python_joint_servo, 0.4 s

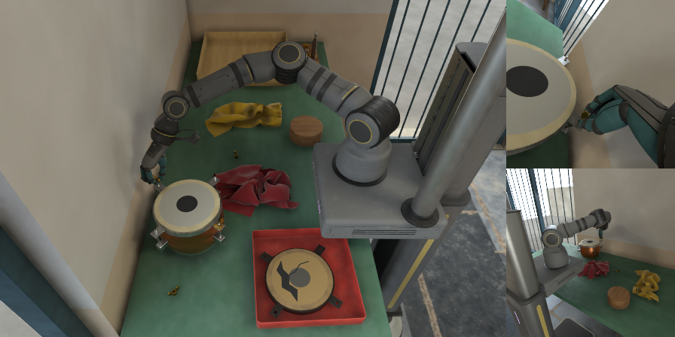R joints 44 72 70 75 -47 43 -33, 614 39 171, 0 0 -100, 67 74 0, 5, tips 13 30 105, 18 47 105, 3 49 106. Torso joints 587. Base. Camera 339 726 945, 1 -69 -73, -100 -2 0
arm.servo_j([0.766, 1.252, 1.219, 1.314, -0.813, 0.752, -0.584])
arm.gripper.move(0.005)
arm.move_thumb(0.013, 0.030, 0.105)
arm.move_index(0.018, 0.047, 0.105)
arm.move_middle(0.003, 0.049, 0.106)
torso.move(0.587)
base.move(0.000, 0.000, 0.000)

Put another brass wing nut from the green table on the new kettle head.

arm.servo_j([0.763, 1.261, 1.211, 1.313, -0.816, 0.743, -0.587])
arm.gripper.move(0.000)
arm.move_thumb(0.013, 0.040, 0.102)
arm.move_index(0.018, 0.043, 0.104)
arm.move_middle(0.004, 0.042, 0.103)
